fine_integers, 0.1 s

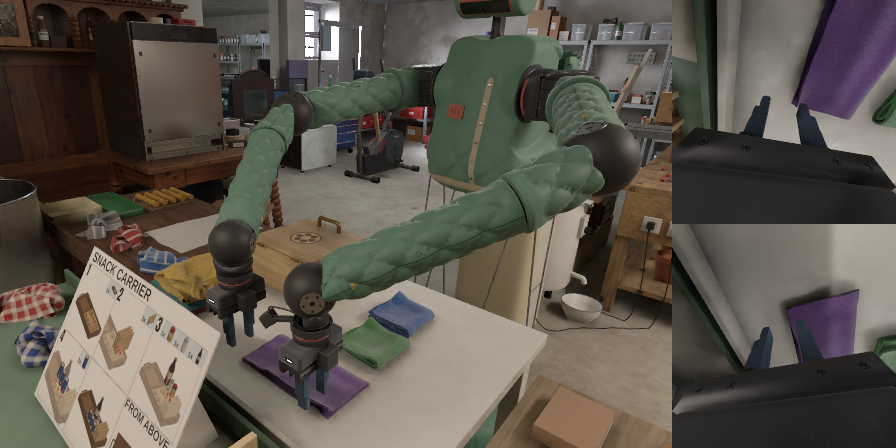R 968 71 76, -3 -1 -100, -99 -15 3, 34. L 944 290 64, -3 -1 -100, -98 -21 3, 38. Camera 1325 799 616, -60 -72 -35, -77 63 2
96838,7130,7623,23604,-20359,-241,3386,94398,29013,6351,24249,-19530,-262,3780

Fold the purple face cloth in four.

93848,4950,10444,23675,-20388,-285,3386,93794,29348,7053,25474,-17766,-85,4390
